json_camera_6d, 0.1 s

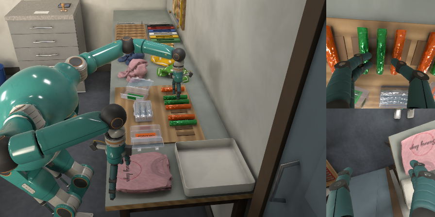R -141 218 958, -2 83 55, 14 -54 83, 126, tips 0 -75 146, 12 74 147, -12 74 147. L 78 -81 1682, -1 85 53, 13 53 -84, 43, tips 0 33 146, 12 -28 147, -12 -26 147. Base. Camera 933, 2 -83 -55
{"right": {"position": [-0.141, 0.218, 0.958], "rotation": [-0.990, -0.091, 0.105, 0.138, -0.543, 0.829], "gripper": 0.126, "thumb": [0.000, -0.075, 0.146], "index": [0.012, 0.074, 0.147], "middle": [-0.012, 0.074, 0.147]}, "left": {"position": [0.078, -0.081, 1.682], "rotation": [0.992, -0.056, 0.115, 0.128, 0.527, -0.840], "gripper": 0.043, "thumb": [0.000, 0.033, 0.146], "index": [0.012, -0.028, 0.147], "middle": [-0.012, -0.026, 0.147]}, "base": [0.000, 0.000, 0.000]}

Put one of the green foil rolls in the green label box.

{"right": {"position": [-0.141, 0.218, 0.958], "rotation": [-0.990, -0.091, 0.105, 0.138, -0.543, 0.828], "gripper": 0.126, "thumb": [0.000, -0.075, 0.146], "index": [0.012, 0.074, 0.147], "middle": [-0.012, 0.074, 0.147]}, "left": {"position": [0.078, -0.081, 1.682], "rotation": [0.992, -0.061, 0.108, 0.124, 0.530, -0.839], "gripper": 0.035, "thumb": [0.000, 0.027, 0.144], "index": [0.012, -0.019, 0.145], "middle": [-0.012, -0.018, 0.145]}, "base": [0.000, 0.000, 0.000]}
